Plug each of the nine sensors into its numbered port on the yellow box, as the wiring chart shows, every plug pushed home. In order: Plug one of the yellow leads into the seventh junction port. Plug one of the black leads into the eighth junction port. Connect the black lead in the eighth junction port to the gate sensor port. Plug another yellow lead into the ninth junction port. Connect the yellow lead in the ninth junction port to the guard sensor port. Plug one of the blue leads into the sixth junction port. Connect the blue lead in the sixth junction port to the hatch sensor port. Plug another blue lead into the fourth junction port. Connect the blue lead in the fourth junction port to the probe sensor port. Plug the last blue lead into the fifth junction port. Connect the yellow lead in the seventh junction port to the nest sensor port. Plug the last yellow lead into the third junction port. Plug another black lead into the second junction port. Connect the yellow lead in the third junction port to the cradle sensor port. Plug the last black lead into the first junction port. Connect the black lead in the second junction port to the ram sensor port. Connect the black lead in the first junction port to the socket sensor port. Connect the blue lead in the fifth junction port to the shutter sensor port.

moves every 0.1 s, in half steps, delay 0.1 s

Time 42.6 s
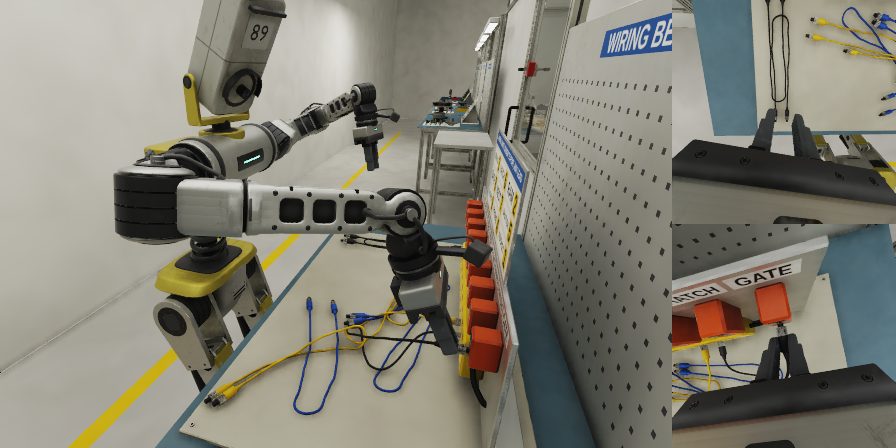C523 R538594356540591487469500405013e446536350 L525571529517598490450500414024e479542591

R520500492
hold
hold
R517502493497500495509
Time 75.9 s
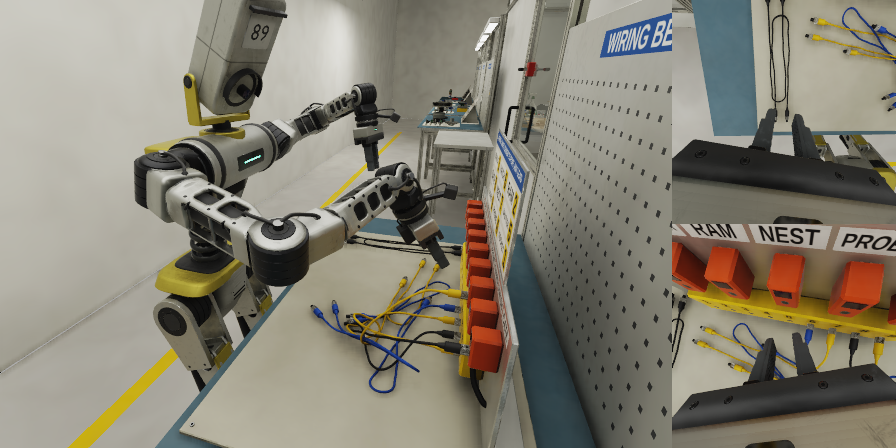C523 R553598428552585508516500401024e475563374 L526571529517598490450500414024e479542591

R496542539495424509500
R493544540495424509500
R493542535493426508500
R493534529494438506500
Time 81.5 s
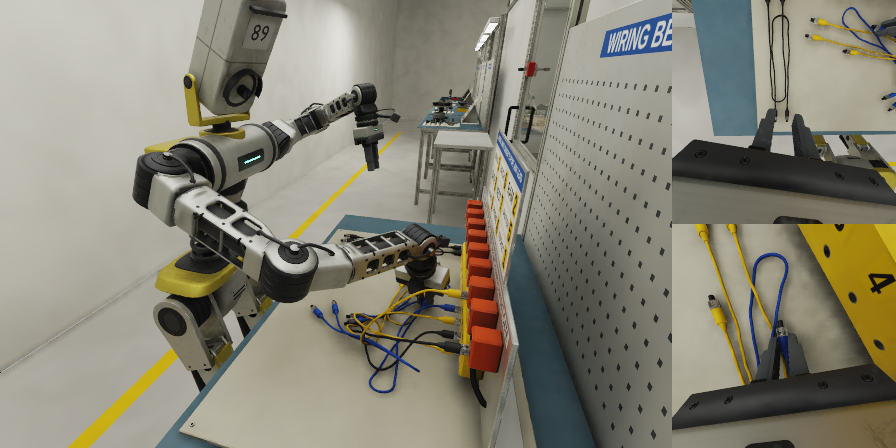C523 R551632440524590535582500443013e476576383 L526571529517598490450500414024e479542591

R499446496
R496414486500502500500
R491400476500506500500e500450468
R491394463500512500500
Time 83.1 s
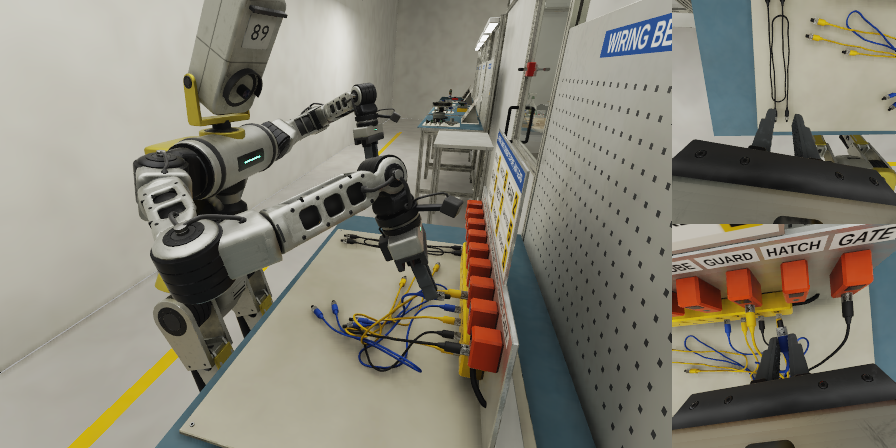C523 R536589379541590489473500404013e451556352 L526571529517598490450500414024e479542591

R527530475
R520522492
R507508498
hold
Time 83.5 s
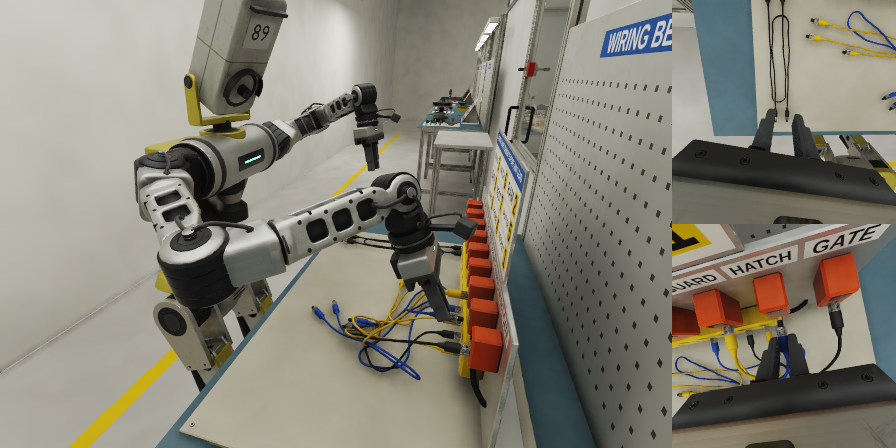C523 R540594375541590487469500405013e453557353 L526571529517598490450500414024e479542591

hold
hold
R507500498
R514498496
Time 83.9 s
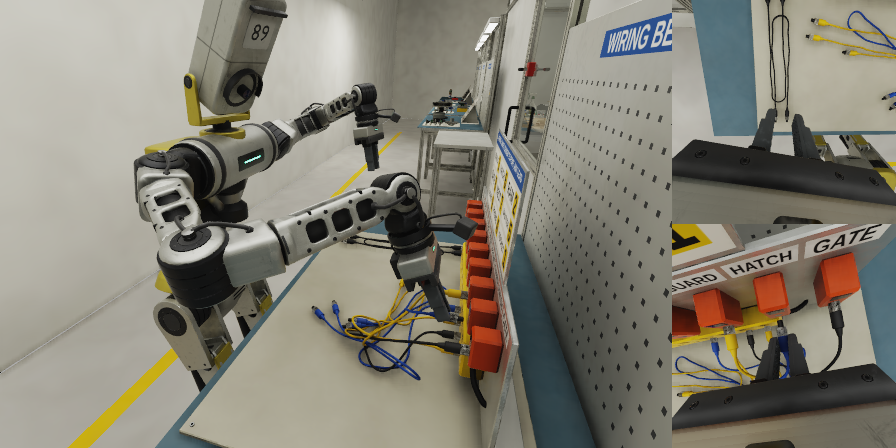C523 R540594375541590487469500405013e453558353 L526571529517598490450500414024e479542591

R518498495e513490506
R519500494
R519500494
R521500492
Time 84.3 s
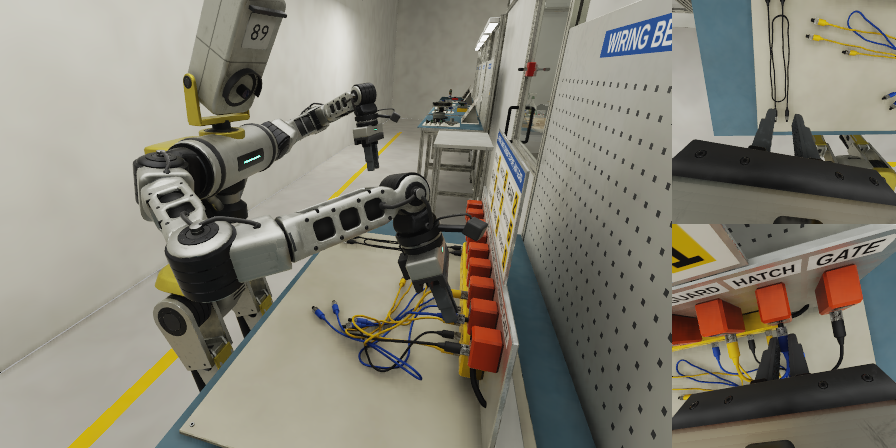C523 R543594374540591487469500405013e456556354 L525571529517598490450500414024e479542591

R521500492
hold
hold
hold
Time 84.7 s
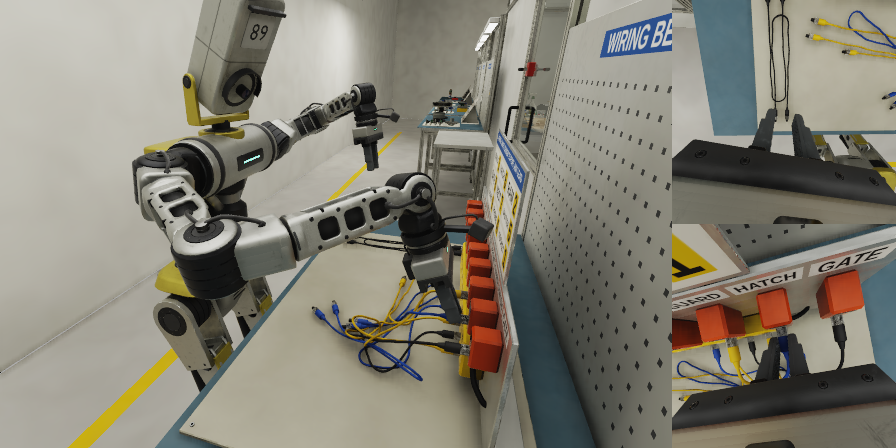C523 R544594374539591487469500405013e457556355 L525571529517598490450500414024e479542591

R505500497
R498500499
R497500501499500497500
R497500501498500499515
R497500501500500500511
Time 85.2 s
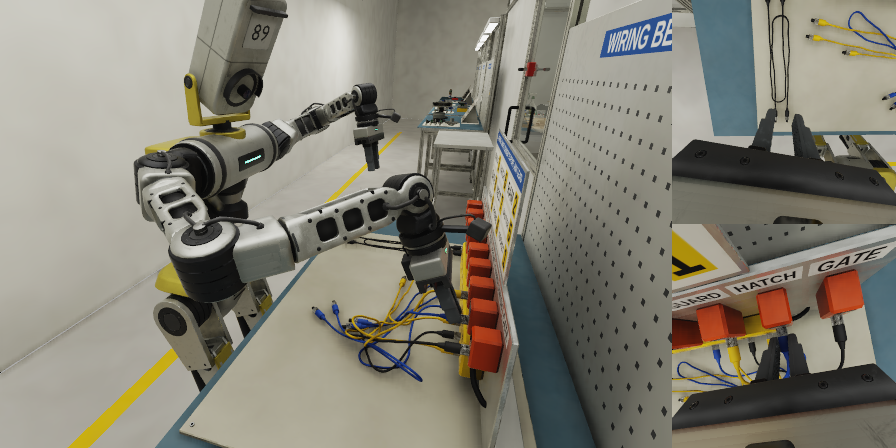C523 R544594374540591487469500405018e456556355 L526571529517598490450500414024e479542591

R497494501
R491474503500496500500
R484456511500486500500
R479468527499462502500
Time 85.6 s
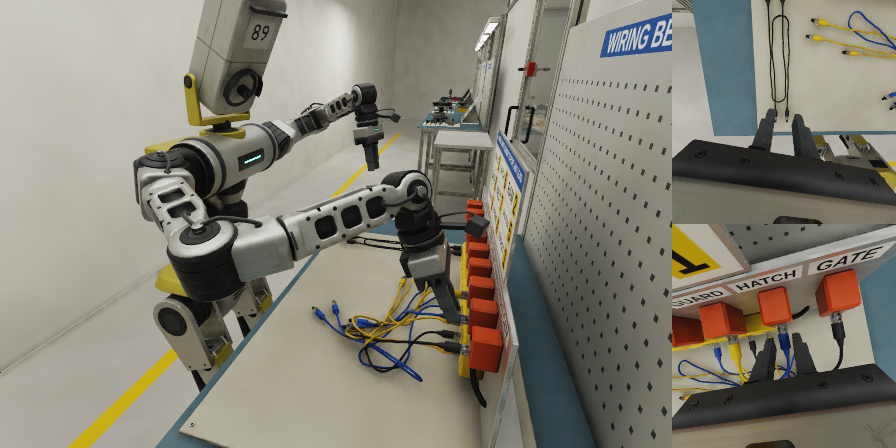C523 R543591374540591487470500405024e455556354 L526571529517598490450500414024e479542591

R477492539499436502500
R476506543501422504500
R473506544501418504500
R472504546499418504500
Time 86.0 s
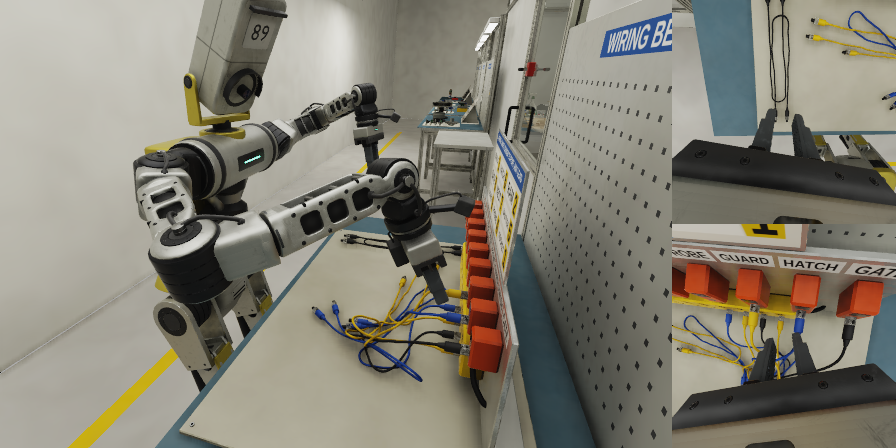C523 R537588383540591507519500402024e451556351 L526571529517598490450500414024e479542591

R472502546499418502500e500502500
R471500545499416502500e504496501
R469502543497416503500
R469502543495416503500
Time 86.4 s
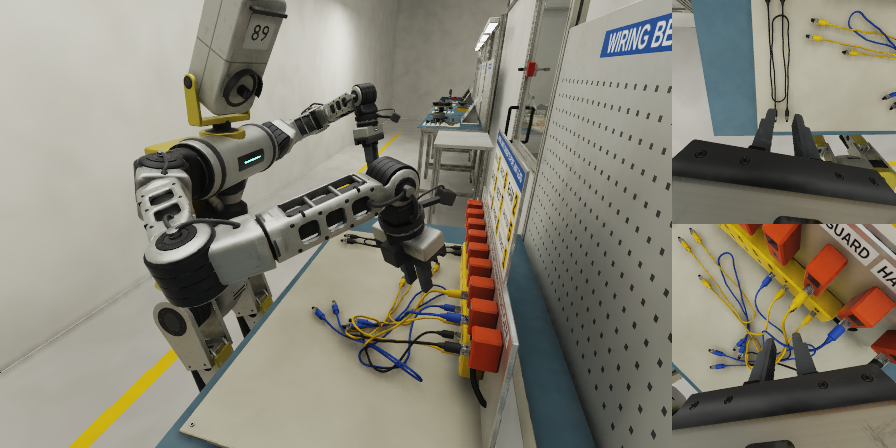C523 R531588392529592526567500426024e451556351 L526571529517598490450500414024e479542591

R467504542497416501500
R468508540497418501500
R469512538496418501500
R469514536496418501500
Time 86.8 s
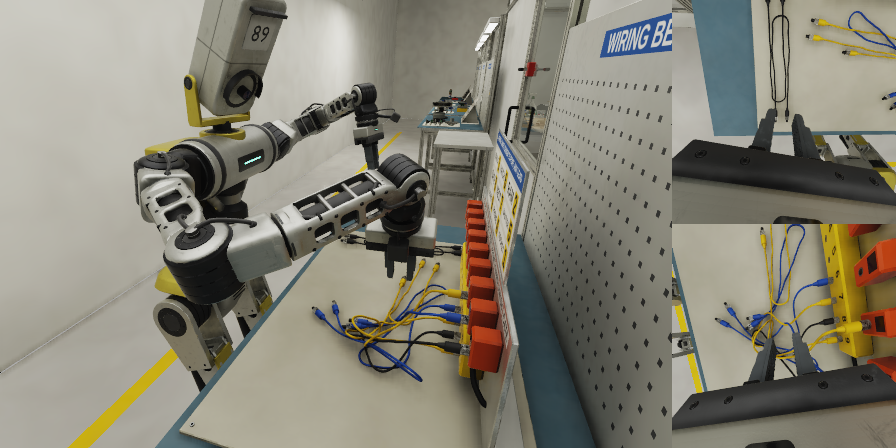C523 R524589402505593536599500486024e457557356 L526571529517598490450500414024e479542591

R467516536497418501500
R467518536498416499500e532502525
R470518534496416499500e528498524
R470522532497418497500e527488521
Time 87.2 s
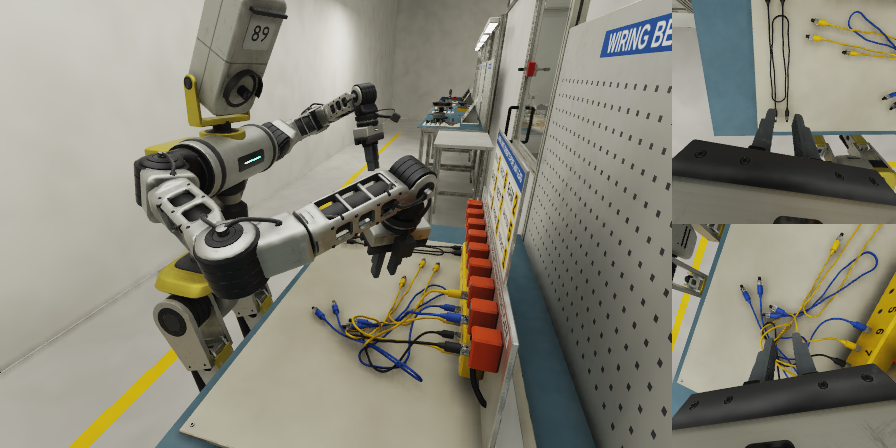C523 R517593408486594532592500540024e462558360 L526571529517598490450500414024e479542591

R473528531497418497500e525486521
R473540531499418497500e523486520
R473550531499420497500e522498522
R477548524499432497500e518510521
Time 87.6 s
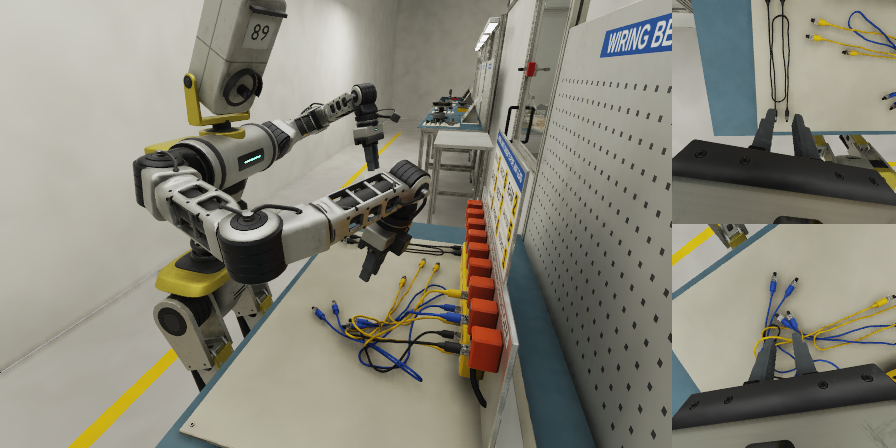C523 R510600416471595515545500589024e469556366 L526571529517598490450500414024e479542591

R483540520499446497500e513514517
R492522512500470500500e509508511
hold
R500500500500500500500
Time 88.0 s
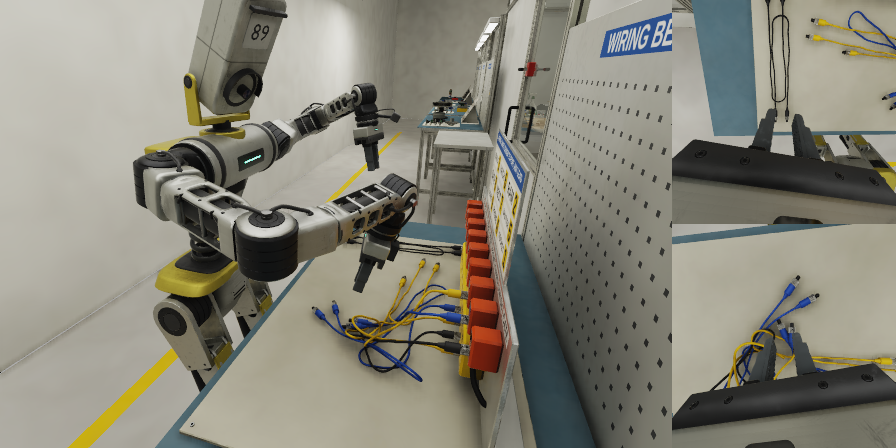C523 R507607420469595504514500599024e471558368 L526571529517598490450500414024e479542591

R501500498
R499504502501502498492
R490526511499512496500
R479552520499522491500
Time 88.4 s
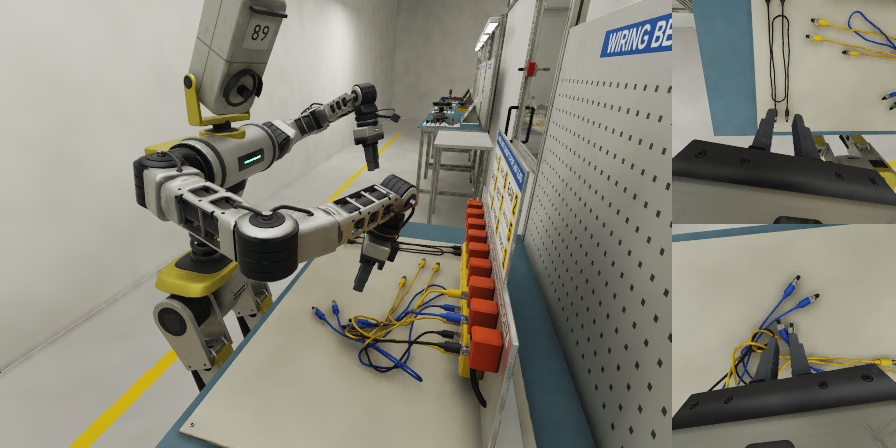C523 R507609421471596505517500599016e471559368 L526571529517598490450500414024e479542591

R474578523499526491500
R476590522498524493500
R485578514497514495500
R496554505
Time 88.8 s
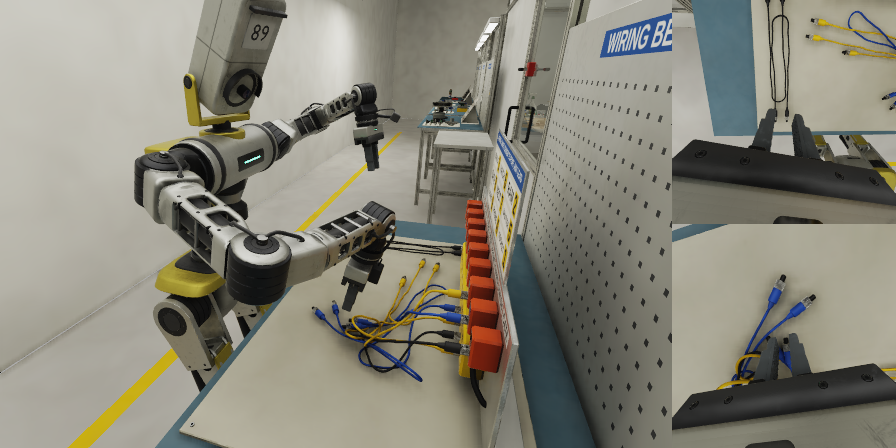C523 R502625425476597508532500595016e468566366 L526571529517598490450500414024e479542591

R500540500
R500532500502500501484
R500518500
hold
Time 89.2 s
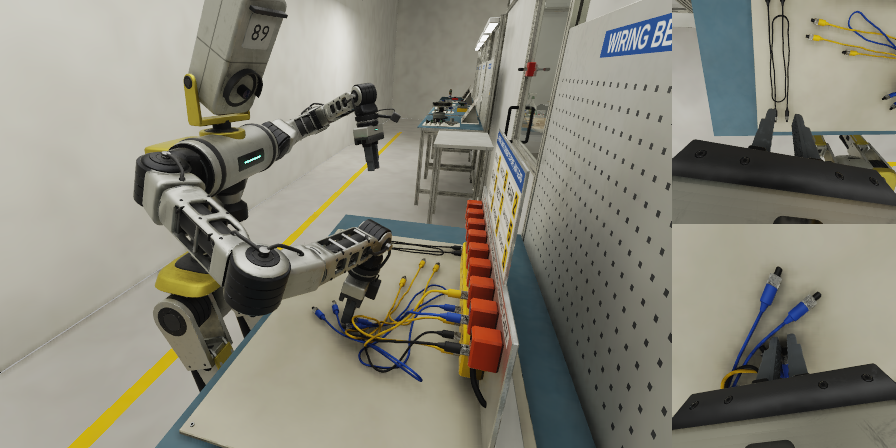C523 R502633425477597508533500594007e467571367 L526571529517598490450500414024e479542591

hold
R502502501498502499500
R503502505500510500500e504494501
R505502512500520500500
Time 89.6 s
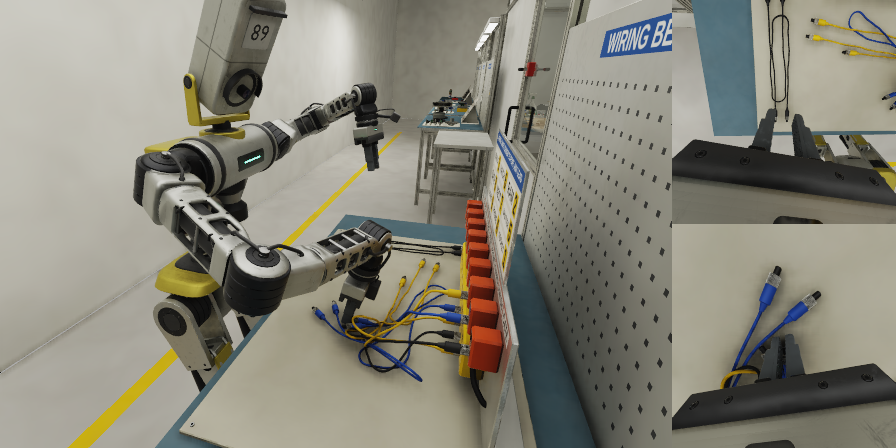C523 R502633425477597508534500594007e467571367 L526571529517598490450500414024e479542591

R506502519500530500500
R506500525500536500500
R508500528502540501500
R508500526503540499500
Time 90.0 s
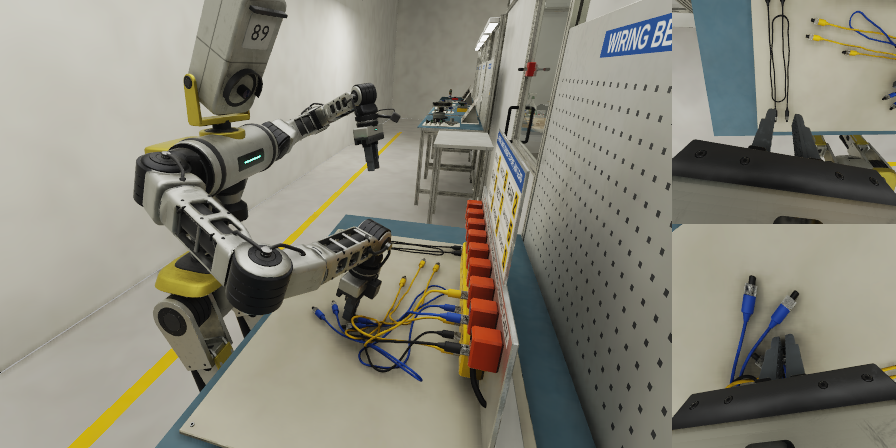C523 R503633429480597513555501584007e467571368 L526571529517598490450500414024e479542591

R506500519500532500500
R506500515500524500516
hold
R501498503500504500500
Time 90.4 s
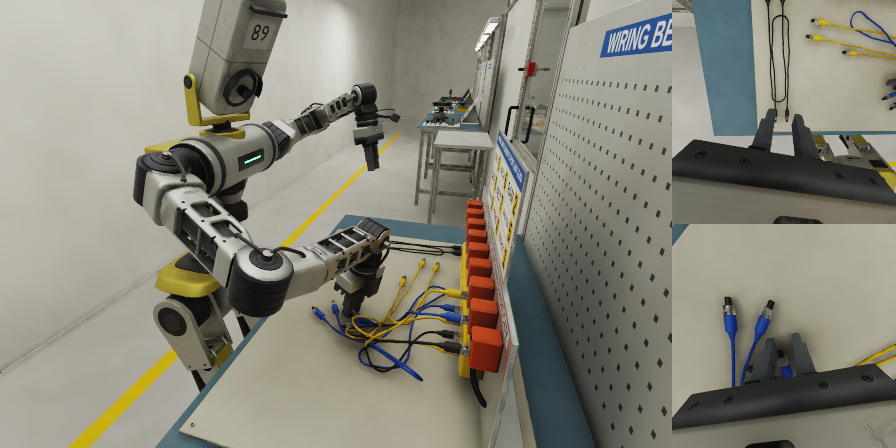C523 R505633433483597517572500570023e467573369 L526571529517598490450500414024e479542591

hold
hold
hold
hold
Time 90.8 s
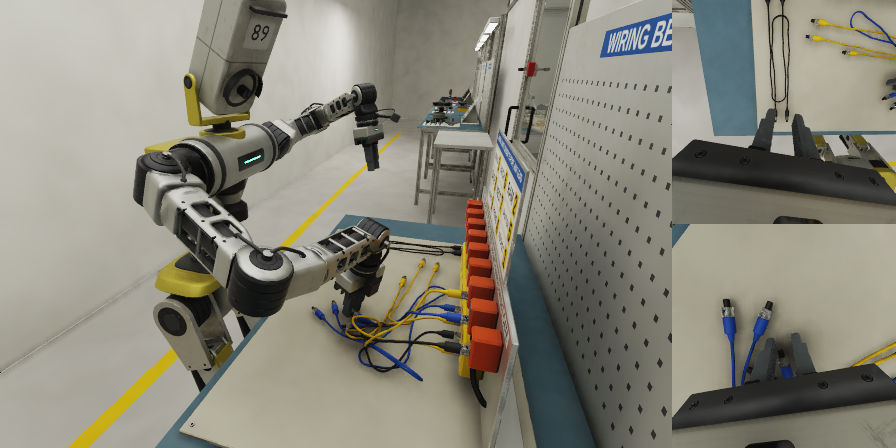C523 R505633433483597517572500569023e467573369 L526571529517598490450500414024e479542591

hold
R497500497505492504500
R496500494510486509500
R494500492510484509500
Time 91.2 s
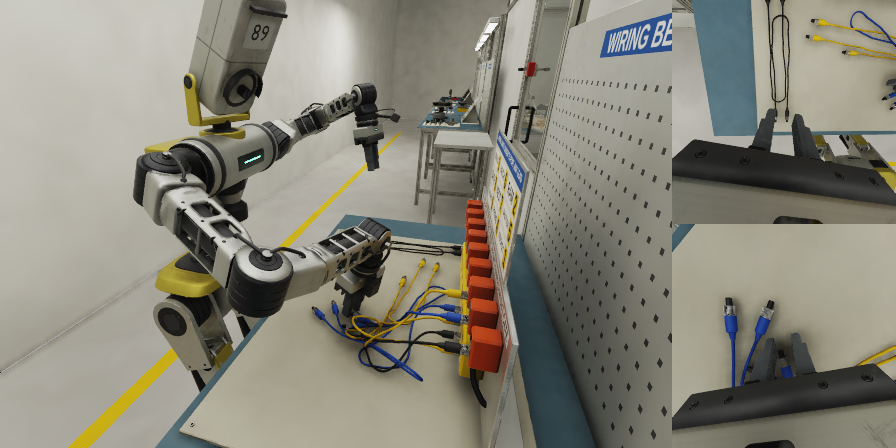C523 R504633433481596519569500572023e467573369 L526571529517598490450500414024e479542591

R496500492508486509500
R497500495504490506500
hold
hold
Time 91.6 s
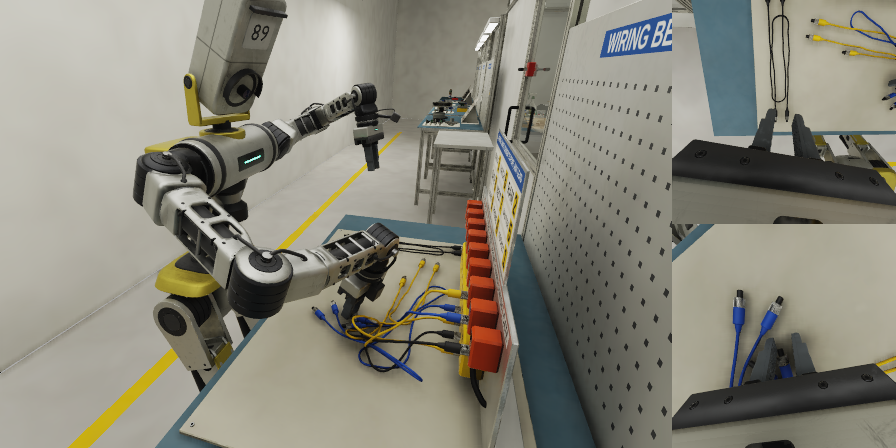C523 R504633431474594521563500578023e467573369 L526571529517598490450500414024e479542591

hold
hold
hold
hold
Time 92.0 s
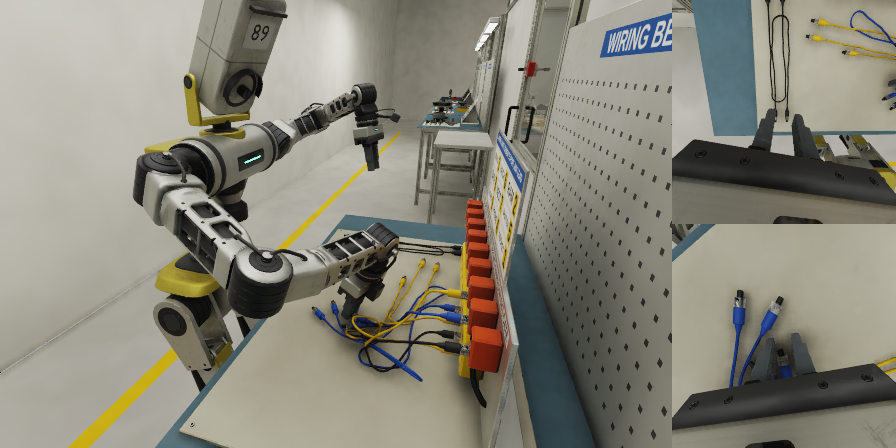C523 R504633431474594521563500578023e467573369 L526571529517598490450500414024e479542591

R503500499500516500500
R503500497498532499500
R504500495499542497500
R506500496499548497500
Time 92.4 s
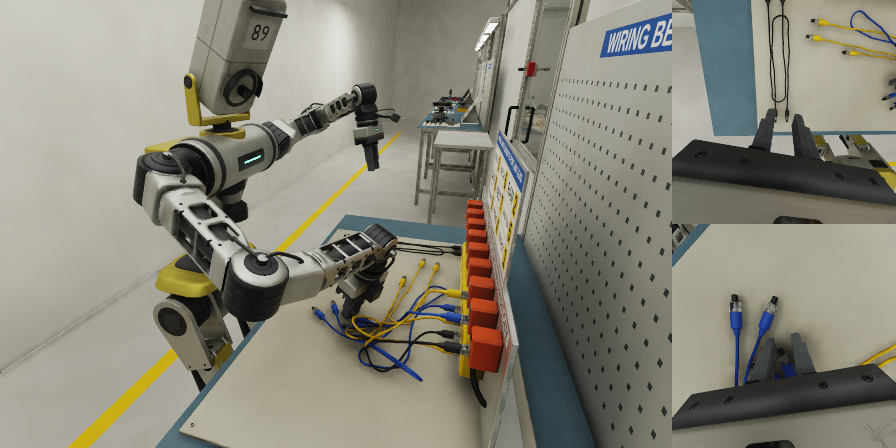C523 R504633431478594524574500567023e466574368 L526571529517598490450500414024e479542591

R506500494497544497500
R506500496498534499500e486494485
R503500497498518499500
R500500500500504500500
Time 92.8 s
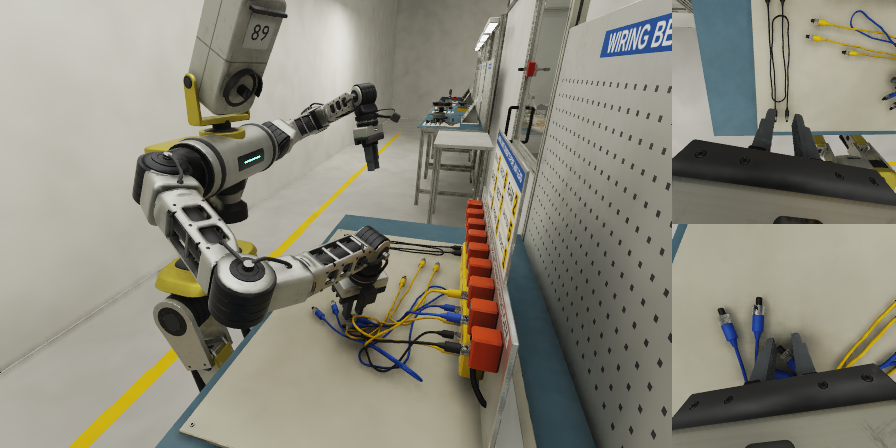C523 R505633430487595528590500543023e462574364 L526571529517598490450500414024e479542591

R501500498500488500500
R503500497502474501500
R506500496503462503500
R508500494503456503500
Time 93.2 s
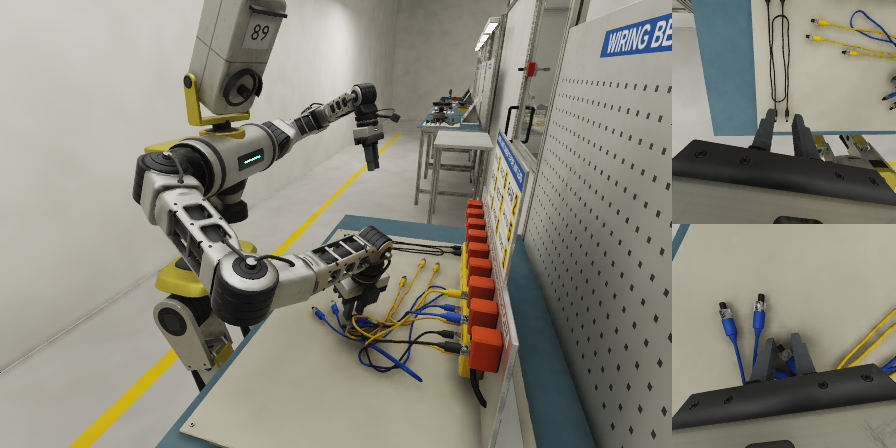C523 R506633429483595527584500554023e463573365 L526571529517598490450500414024e479542591

R513498494505460504500
R517498493506468506500
R520502490506478506500
R517504487505488504500
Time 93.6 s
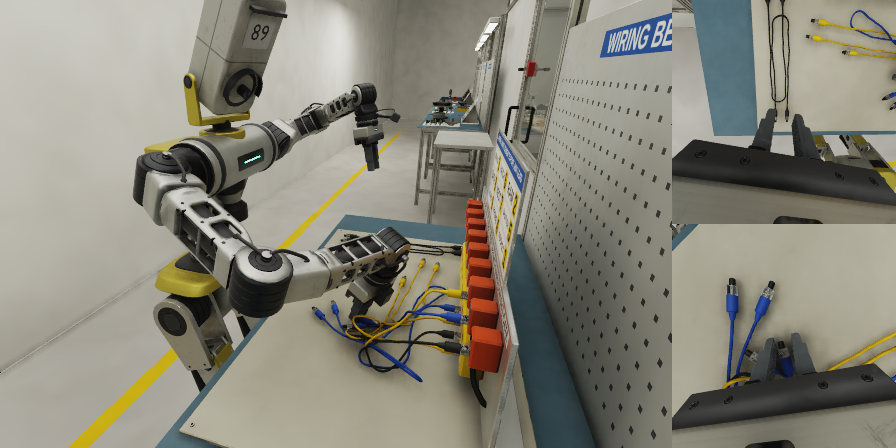C523 R509633428472593525567500575023e467573369 L526571529517598490450500414024e479542591

R509502490
hold
hold
hold
